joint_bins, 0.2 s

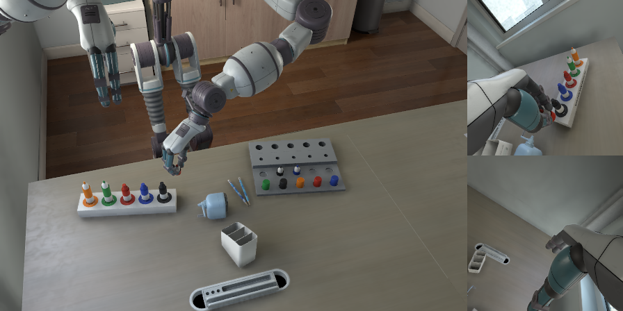R joints 100 55 -58 100 -115 96 -134, 731 -338 1367, 0 0 -100, 99 -17 0, 119, tips 21 -14 152, 30 130 154, 6 130 155. L joints 87 23 -99 99 59 -38 22, 608 -178 907, 1 -7 -100, -42 90 -7, 6, tips 22 -45 153, 34 -70 154, 10 -74 156. Torso joints 543. Camera 1579 -429 1932, -64 30 -70, 41 91 1

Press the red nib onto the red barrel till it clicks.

128 128 128 128 128 128 128 255 128 128 128 128 128 128 128 128 128 125 110 132 120 120 120 139 0 129 122 125 128 131 127 127 131 126 128
